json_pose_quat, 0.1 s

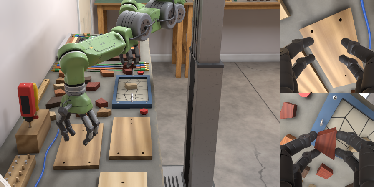R 233 -58 100, 1 0 -100, -52 86 -1, 32, tips 19 -25 146, 18 23 146, -18 22 146, -18 -22 146. L 381 625 91, 0 0 -100, 93 -37 0, 48, tips 18 32 147, 18 -32 147, -18 -32 147, -18 32 147. Base. Camera 203 1651 679, -1 -92 -40, -100 1 0
{"right": {"position": [0.233, -0.058, 0.100], "rotation": [0.005, -0.269, 0.963, -0.004], "gripper": 0.032, "thumb": [0.019, -0.025, 0.146], "index": [0.018, 0.023, 0.146], "middle": [-0.018, 0.022, 0.146], "ring": [-0.018, -0.022, 0.146]}, "left": {"position": [0.381, 0.625, 0.091], "rotation": [0.000, 0.829, 0.560, 0.000], "gripper": 0.048, "thumb": [0.018, 0.032, 0.147], "index": [0.018, -0.032, 0.147], "middle": [-0.018, -0.032, 0.147], "ring": [-0.018, 0.032, 0.147]}, "base": [0.000, 0.000, 0.000]}

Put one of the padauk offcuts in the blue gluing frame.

{"right": {"position": [0.211, -0.048, 0.084], "rotation": [0.001, -0.145, 0.989, -0.002], "gripper": 0.017, "thumb": [0.018, -0.019, 0.145], "index": [0.018, 0.015, 0.145], "middle": [-0.018, 0.015, 0.145], "ring": [-0.018, -0.015, 0.145]}, "left": {"position": [0.381, 0.625, 0.090]}}
